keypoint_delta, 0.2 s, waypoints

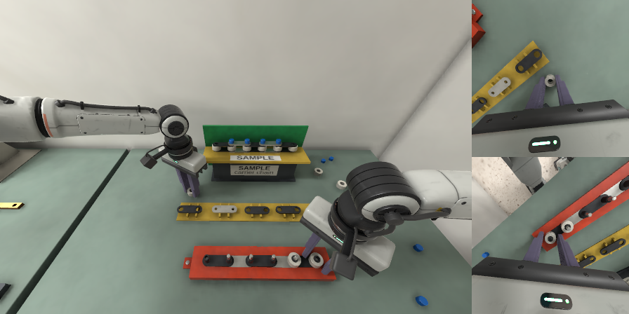R 186 444 136, 0 100 0, -70 0 72, 36. L -145 468 348, 0 100 0, -86 0 51, 27. Base. Camera 483, 0 68 74, 100 0 0

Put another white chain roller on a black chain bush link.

R500480500501501502501500502 L500477499511501495489501508 B500500500
